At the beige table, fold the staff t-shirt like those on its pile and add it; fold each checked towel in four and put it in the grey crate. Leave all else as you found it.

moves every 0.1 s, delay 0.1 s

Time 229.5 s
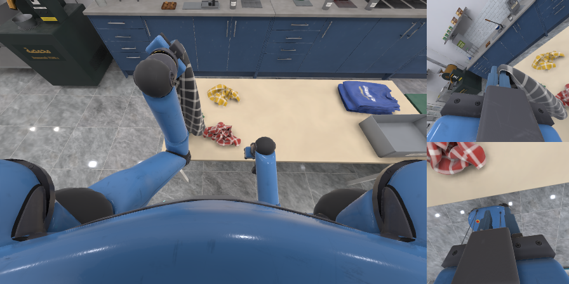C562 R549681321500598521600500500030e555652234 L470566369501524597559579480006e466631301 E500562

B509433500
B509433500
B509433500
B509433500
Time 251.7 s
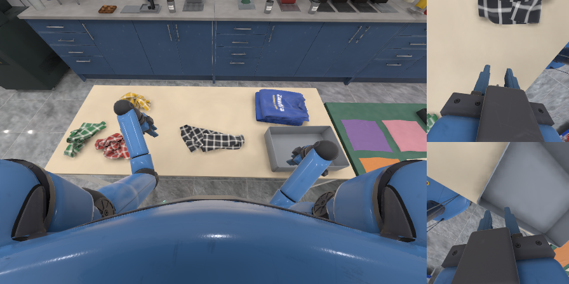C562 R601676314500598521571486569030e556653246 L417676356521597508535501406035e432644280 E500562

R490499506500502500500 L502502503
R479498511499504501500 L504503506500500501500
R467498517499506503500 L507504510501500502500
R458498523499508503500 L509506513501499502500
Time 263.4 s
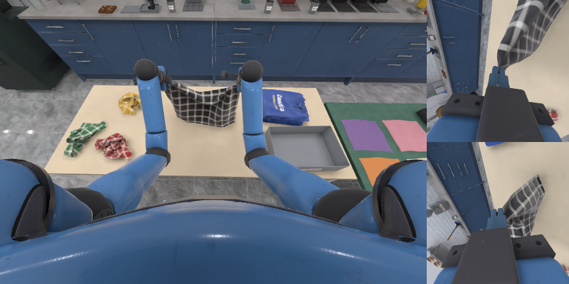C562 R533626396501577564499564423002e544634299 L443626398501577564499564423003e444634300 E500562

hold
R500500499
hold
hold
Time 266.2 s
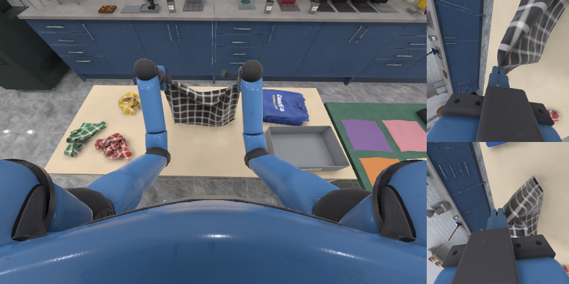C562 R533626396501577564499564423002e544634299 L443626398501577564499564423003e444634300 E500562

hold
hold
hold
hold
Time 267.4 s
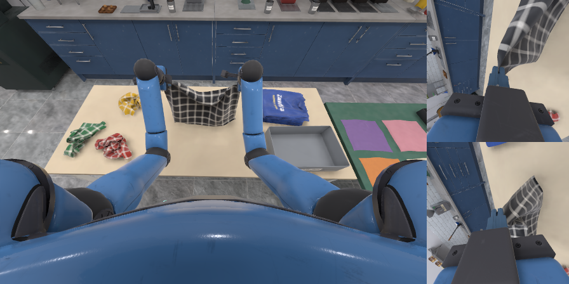C562 R533626396501577564499564423002e544634299 L443626398501577564499564423003e444634300 E500562

hold
hold
hold
hold
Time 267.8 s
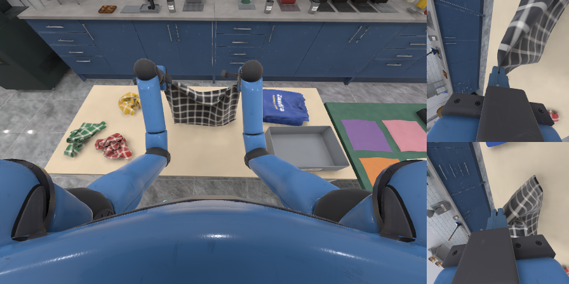C562 R533626396501577564499564423002e544634299 L443626398501577564499564423003e444634300 E500562

hold
hold
hold
hold
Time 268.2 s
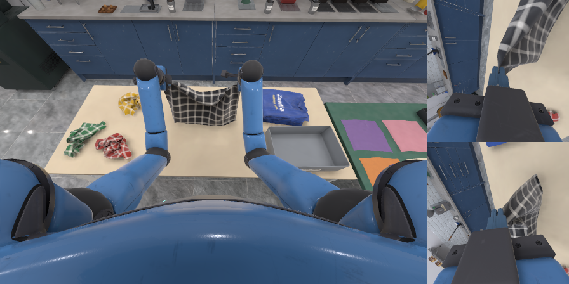C562 R533626396501577564499564423002e544634299 L443626398501577564499564423003e444634300 E500562

hold
hold
hold
hold
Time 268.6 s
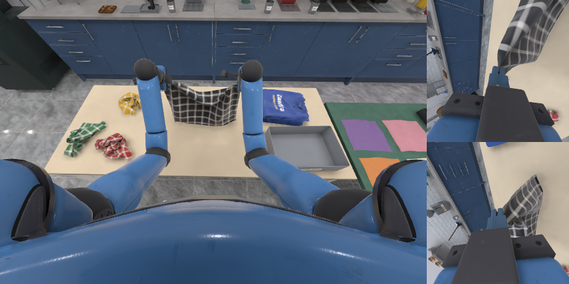C562 R533626396501577564499564423002e544634299 L443626398501577564499564423003e444634300 E500562

hold
hold
hold
hold
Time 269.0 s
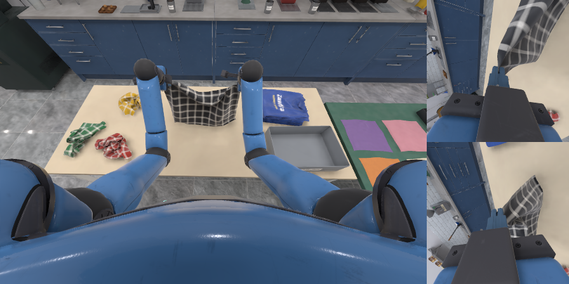C562 R533626396501577564499564423002e544634299 L443626398501577564499564423003e444634300 E500562

hold
hold
hold
hold
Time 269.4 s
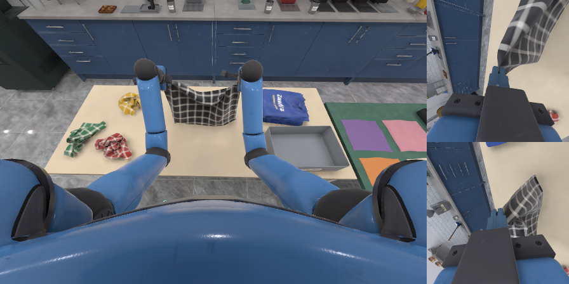C562 R533626396501577564499564423002e544634299 L443626398501577564499564423003e444634300 E500562

R502503501499500500500 L499503502499500500500
R504507503498500500500 L497507504498500500500
R506511506497500500500 L495510506497500501500
R507513508496500501500 L493513507496500501500
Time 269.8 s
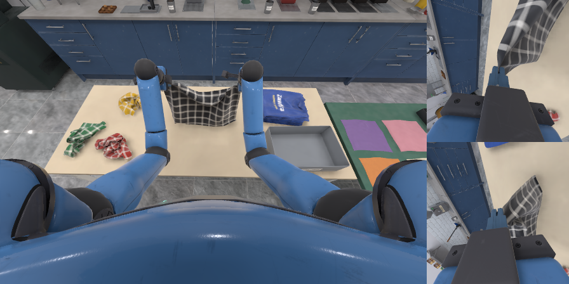C562 R534628397501578563499563422002e544633300 L442628399501578562499562422003e444633301 E500562

R508515508496500501500 L492515508496500500500
R508515508496500500500 L492515509496500500500
R507514507495500500500 L492514508496500500500
R508513507496500500500 L493514507496500500500
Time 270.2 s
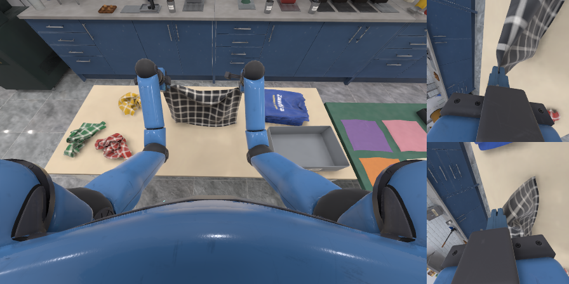C562 R538635401501582557499557418002e546632301 L439635403501582557498557418003e443632303 E500562

R507511506497500500500 L494511506496500500500
R504508504498500500500 L496507504
R502504502499500500500 L498503502499500500500
hold
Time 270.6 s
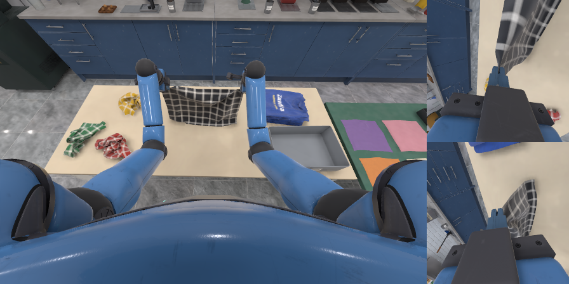C563 R540640403501585553499553415002e548631303 L437640405501585553498553415003e442630305 E500562

L500499499
hold
R500499499
hold
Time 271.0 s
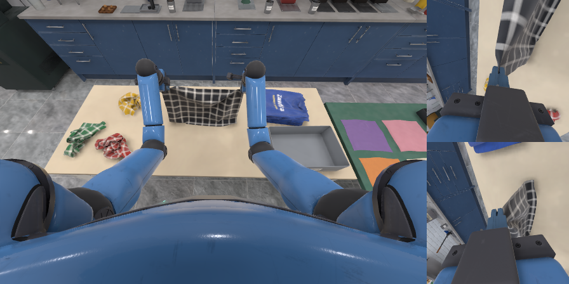C562 R540640403501585553499553415002e548630304 L437640405501585553498553415003e442629305 E500562

hold
hold
hold
hold
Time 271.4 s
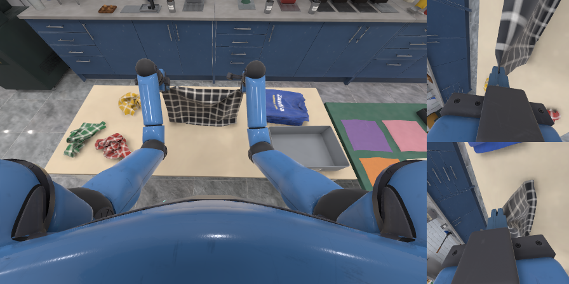C562 R540640403501585553499553415002e548631304 L437640405501585553498553415003e441629305 E500562

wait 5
R500496501 L499496501501500500500
R501492503501500500500 L499492503502500500500
R501487505503500500500 L499487505503500500500
R501484507504500500500 L499484507503500500500
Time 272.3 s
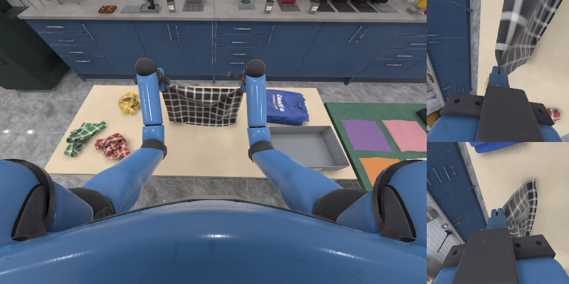C562 R540638404501584554499554416002e548630304 L436638406501584554498554416003e441629305 E500562

R502483507504500500500 L499482507504500500500
R502484507504500500500 L499483507504500500500
R501486505503500500500 L499487506503500500500
R501490503502500500500 L499490504502500500500
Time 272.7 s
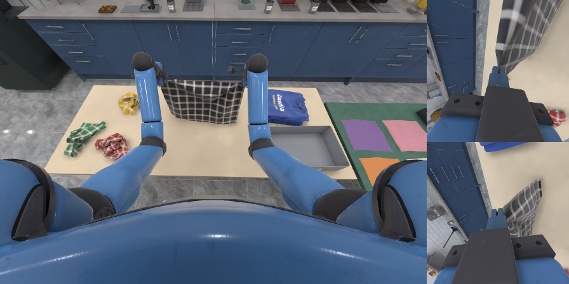C562 R541631407501581559499559419002e548628307 L436631409501581559498559419003e441627308 E500562

R501495502
R500499500 L500498499
R500502494 L500502494
R500504487499501500500 L500505488499500500500
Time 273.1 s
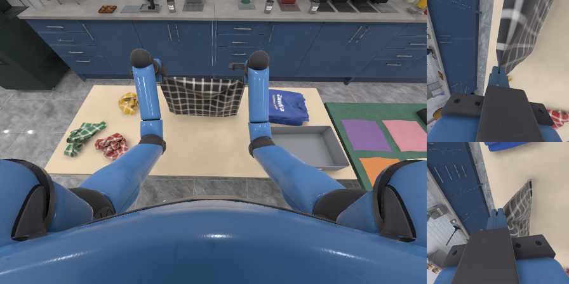C562 R541629408501580560499560420002e548627307 L436628410501580560499560420003e441626309 E500562

R500509480498501500500 L500510481498500500500
R499514476497500500500 L500514475497500500500
R499517474496500500500 L499516474497500500500
R499516475497500500500 L499516474497500500500
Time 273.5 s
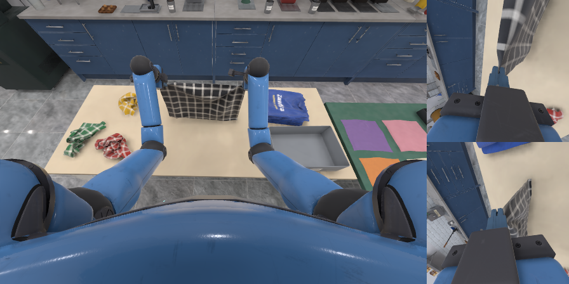C562 R541633400501582558498558418002e548632302 L436633402501582558499558418003e441631303 E500562

R500516475497500500500 L500516475496500500500
R500516474496500500500 L500516475496500500500
R499516474496500500500 L500516474497500500500
R499516474497500500500 L500516474497500500500
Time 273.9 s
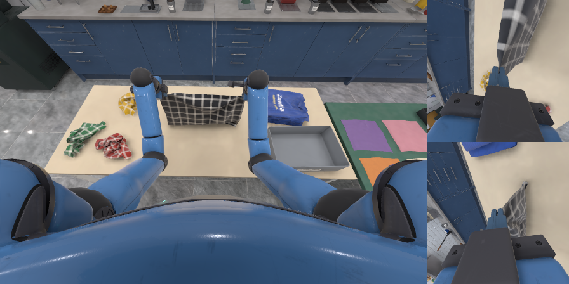C562 R541640389501584554498554416002e548638294 L435640391501585553499553416003e441637295 E500562

R499516474497500500500 L499516474496500500500
R500516474496500500500 L499516474496500500500
R500517476495500500500 L499517475496500500500
R499519477495500500500 L500519476495500500500
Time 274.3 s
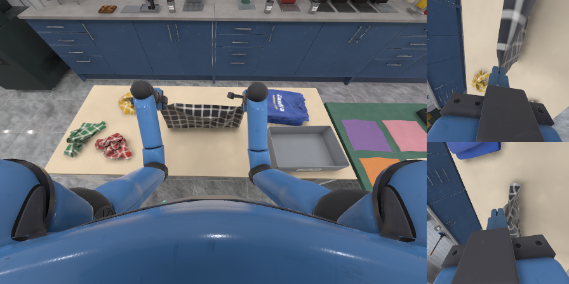C562 R541647378501587549498549413002e549643285 L435647380501587549499549413003e442643286 E500562

R499520476494500500500 L500520477494500501500
R500520476494500500500 L499520477494500501500
R500520477494500500500 L499520477494500500500
R499520477494500501500 L499520476494500500500
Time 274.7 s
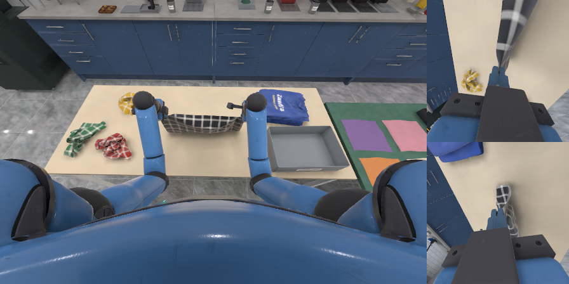C562 R540656367501591542498542409002e550647276 L435656369500591542498542409003e443646278 E500562

R499519477494500501500 L500519476494500500500
R500520477494500500500 L500520477493500500500
R500520477493500500500 L499520478493500500500
R499521477493500500500 L499521477494500500500
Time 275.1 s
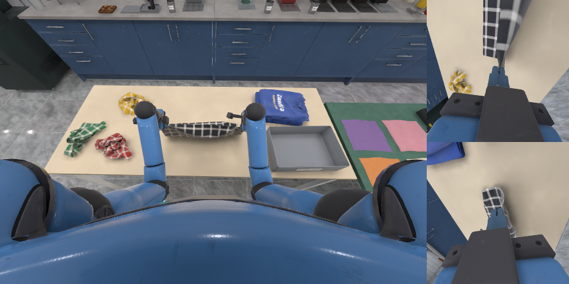C562 R540665357500594534498534406002e551650268 L435665359501594533498533406003e443649270 E500562

R499521477494500500500 L500521477494500500500
R500520477494500500500 L500520477493500500500
R500520477493500500500 L500520477493500500500
R499521478493500500500 L499521478494500500500
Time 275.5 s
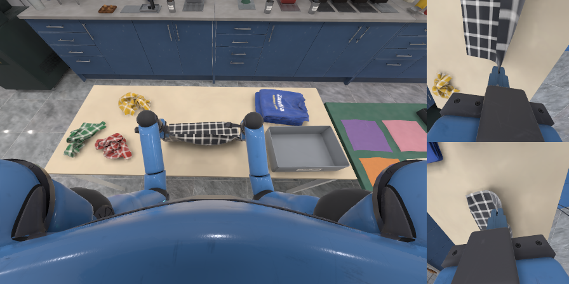C562 R540675346500597524498524403002e552651261 L435675348501597524498524403003e444651262 E500562

R499521478494500500500 L499521478494500500500
R500520477494500500500 L500520477494500501500
R500519476494500501500 L500518476494500501500
R499518475495500501500 L499517475494500500500
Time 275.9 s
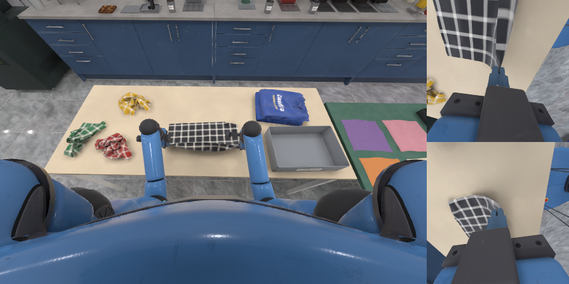C562 R540684336501599514498514401002e553652253 L434684338500599515498515401003e445652255 E500562

R500517475495500500500 L499517475495500500500
R500516475495500500500 L500517475495500500500
R499517474495500500500 L500517475495500500500
R499516475495500500500 L499516475495500500500
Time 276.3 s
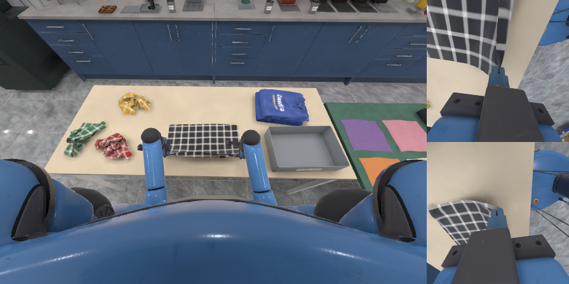C562 R540692325500600507498507400002e554653245 L434692327500600506498506400003e446653247 E500562

R500513481496500500500 L499513480496500500500
R500509486497500500500 L500509486497500500500
R500505493 L500505493
R500501498
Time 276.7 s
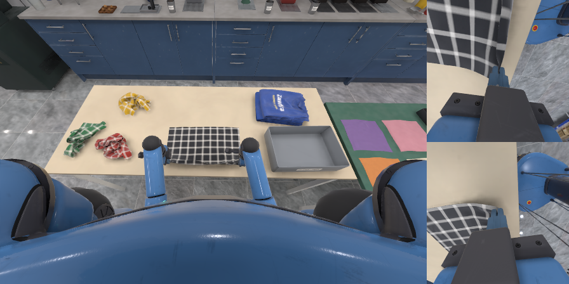C562 R539698316500600501498501400002e555653239 L434698318500600500498500400003e447653241 E500562

hold
hold
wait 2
R500500500
hold
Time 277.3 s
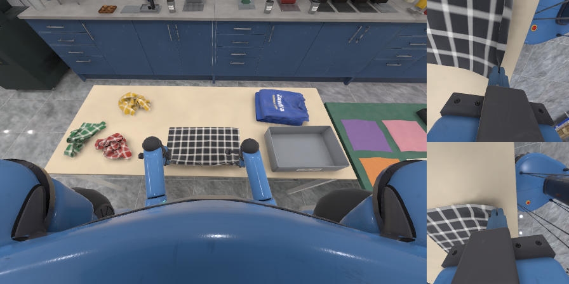C562 R539698316500600500498500400002e556653238 L434698318500600500498500400003e447653240 E500562

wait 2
R500495504501500500500 L500495503501500500500
R500489510503500500500 L500489508503500500500
R500484516505500500500 L499484514505500500500
R500481521506500500500 L499481519506500500500
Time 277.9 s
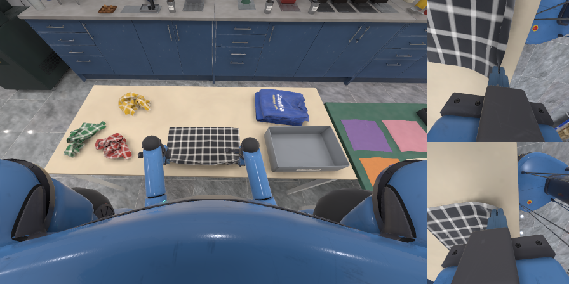C562 R539696318500600502498502400002e555653240 L434696319500600502498502400003e447653241 E500562

R500481524506500500500 L499481523506500500500
R500483526505500500500 L499482525506500500500
R500484527505500500500 L499484526505500500500
R500486527505500499500 L500486527505500500500
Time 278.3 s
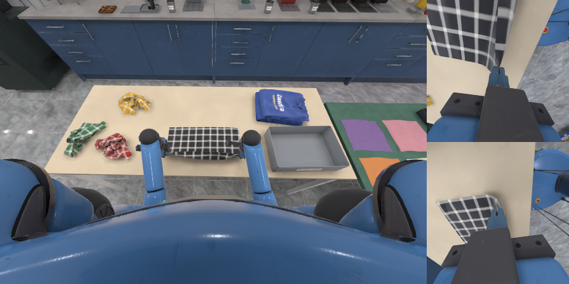C562 R539688328500599511498511401002e554653247 L433688329500599512498512401003e446653247 E500562

R500490528505500499500 L500490529505500500500
R500493529504500500500 L499494530504500500500
R500496530504500500500 L499496530503500500500
R500499530503500500500 L500499529503500500500
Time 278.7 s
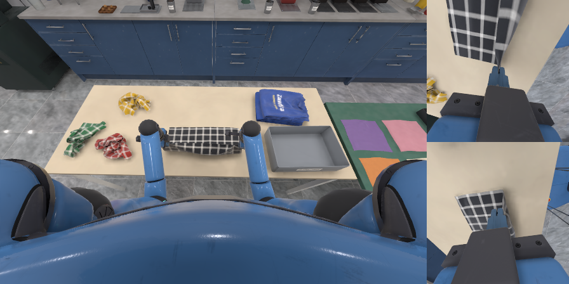C562 R539683341500598518498518402002e552652256 L433683342500598518498518402003e445652257 E500562

R501504529 L500503529
R501507528 L499507528
R500509528 L499509528
R500511527 L500511527
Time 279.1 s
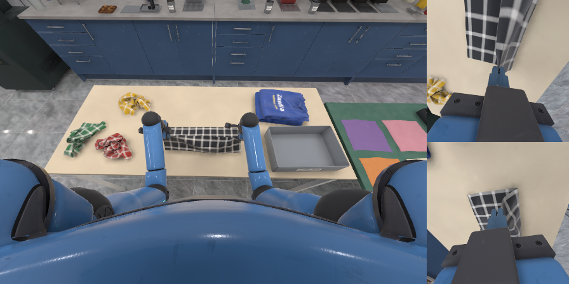C562 R540685354500598520498520402002e551650267 L433685355500598520498520402003e443650267 E500562

R500514525500500500500 L500514525500500500500
R500517522499500500500 L500517522499500500500
R501519521499500500500 L500519521498500500500
R501520521499500500500 L501520521
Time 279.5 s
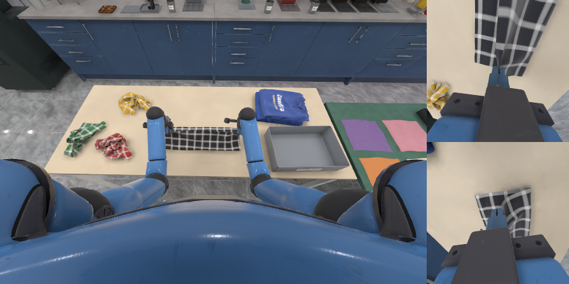C562 R540692365501598519498519402002e550647276 L433691366500598519498519402003e442647277 E500562

R500521520498500500500 L501521520498500500500
R500522518497500501500 L500522517497500500500
R500523515497500501500 L500523516497500500500
R500523513497500500500 L500523514497500500500
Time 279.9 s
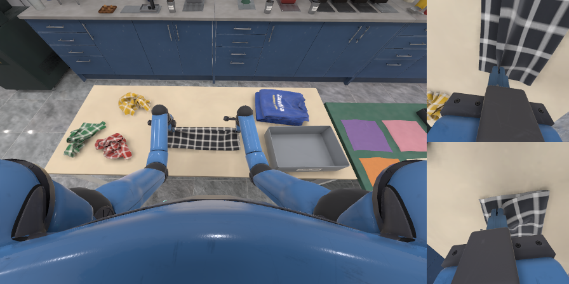C562 R540701375500599515498515401002e549642286 L433701375500599515498515401003e442642287 E500562

R500519511497500500500 L500519511497500500500
R501513508498500500500 L500513507
R501506504 L500506503
L500501500500500500500
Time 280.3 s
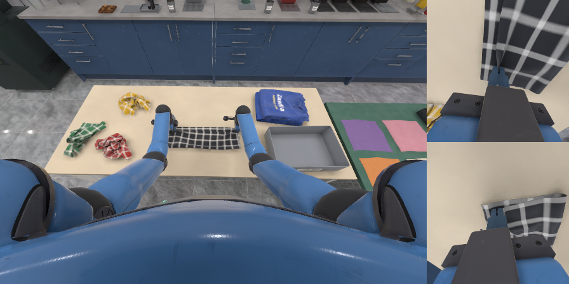C563 R540710379500599510498510401002e549637295 L433710380500599511498511401003e441636296 E500562

hold
hold
hold
R500500503499500500500 L500500504499500500500
